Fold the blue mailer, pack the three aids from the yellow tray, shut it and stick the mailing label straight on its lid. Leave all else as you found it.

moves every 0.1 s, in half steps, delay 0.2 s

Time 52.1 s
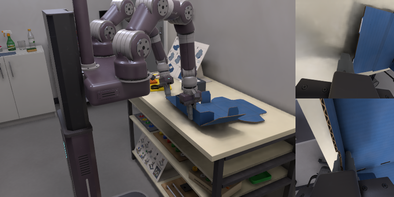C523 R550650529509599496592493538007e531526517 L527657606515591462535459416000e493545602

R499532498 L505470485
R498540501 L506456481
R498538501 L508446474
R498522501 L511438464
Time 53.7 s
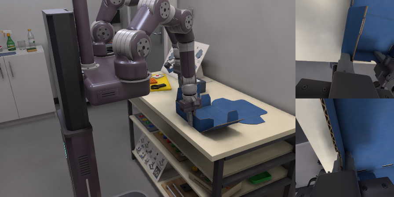C523 R550659529509599496592493538007e531535517 L543628569504599491538490408000e503513566

L487476560495502498500
L496476580496516495500
L511484581501532491500
L531496563507548489500
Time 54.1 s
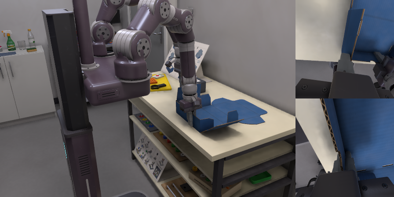C523 R550659529509599496592493538007e531535517 L543626572504599490537490408000e502511568

L543508544511556490500
L552512535514560491500
L557514529516562490500
L560514519516562490500
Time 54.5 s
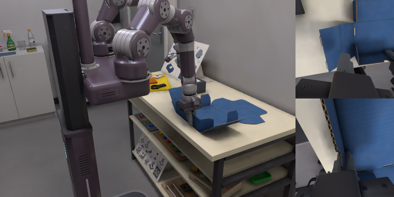C523 R550659529509599496592493538007e531535517 L548625586508599491507491401000e502514575

L567516510516562492500
L573516502515562495500
L575516497515562495500
L575516497515562495500
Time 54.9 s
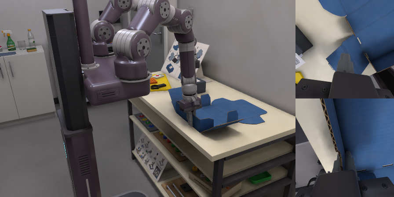C523 R550659529509599496592493538007e531535517 L561628590512599497463502407000e508522576

L575518497517562494500
L575522497517562494500
L573528496514558493500
L552544497509542495500
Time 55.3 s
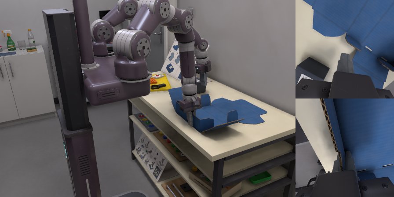C523 R550659529509599496592493538007e531535517 L577632590514599502426512434000e515533574

L527558499505524496500
L510562499503512497500
L502552499
L497532499
